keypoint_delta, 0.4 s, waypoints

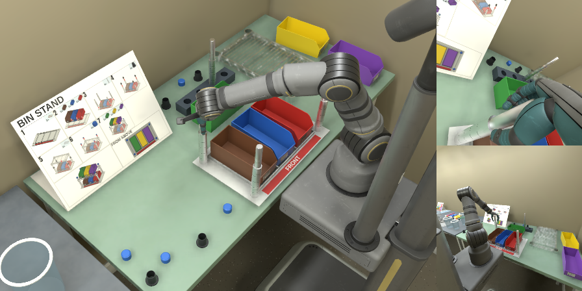R -40 979 958, 0 100 0, -13 0 99, 32, tips 12 17 104, 18 62 105, 4 62 105. Base. Camera 1146, 1 74 67, 100 -1 0

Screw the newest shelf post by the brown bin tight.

R500506500526500519469500480t500500500i500500500m500500499 B500500500
